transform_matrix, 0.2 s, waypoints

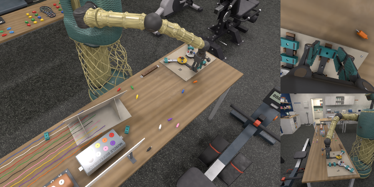R 876 168 51, 0 1 -100, -30 -96 0, 55. Base. Camera 1095 -1101 1232, -32 52 -79, 85 53 0
matrix: 0.955 -0.295 -0.004 0.876 -0.295 -0.955 0.005 0.168 -0.005 -0.004 -1.000 0.051; gripper: 0.055
base: 0.000 0.000 0.000

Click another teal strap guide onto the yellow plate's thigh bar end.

matrix: 0.955 -0.295 -0.003 0.875 -0.295 -0.955 0.006 0.168 -0.005 -0.004 -1.000 0.051; gripper: 0.045
